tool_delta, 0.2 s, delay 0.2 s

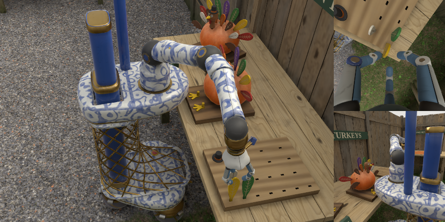R 251 1035 780, 14 99 3, 21 0 -98, 41, tips 0 -29 147, 25 14 146, -24 14 146. Base. Camera 1230, 0 68 73, 100 0 0

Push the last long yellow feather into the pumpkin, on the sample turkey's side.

R500499505500500500498t500503500i498498500m502499500
